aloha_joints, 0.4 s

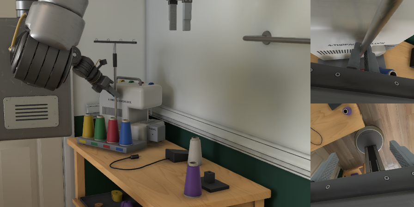R joints 158 -11 -135 83 -27 72 -160, 456 27 539, 0 0 -100, 0 -100 0, 110. L joints 117 107 -116 86 -39 -7 -94, 418 810 233, 71 28 -64, 37 -93 0, 10. Torso joints 787. Base. Camera 39 -1218 544, 26 95 -17, 96 -27 0
[2.042, 1.864, -2.028, 1.494, -0.676, -0.114, -1.643, 0.09, 2.760, -0.191, -2.358, 1.448, -0.467, 1.260, -2.797, 1.00, 0.787, 0.000, 0.000, 0.000]

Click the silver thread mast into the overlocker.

[2.032, 1.856, -2.090, 1.489, -0.612, -0.117, -1.630, 0.00, 2.761, -0.191, -2.358, 1.449, -0.467, 1.260, -2.797, 1.00, 0.787, 0.000, 0.000, 0.000]
